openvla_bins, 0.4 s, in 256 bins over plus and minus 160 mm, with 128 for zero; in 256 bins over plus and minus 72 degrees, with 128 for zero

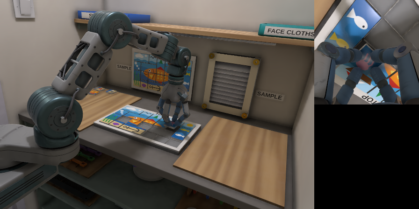R 59 65 928, -7 93 37, -86 -24 45, 28, tips 0 -24 155, 23 0 155, 0 23 155, -24 0 155. Base. Camera 455, 6 -93 -37

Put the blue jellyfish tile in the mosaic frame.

131 130 128 129 126 128 21 128 128 128 128 128 128 128 128 128 128 128 128 128 128 128
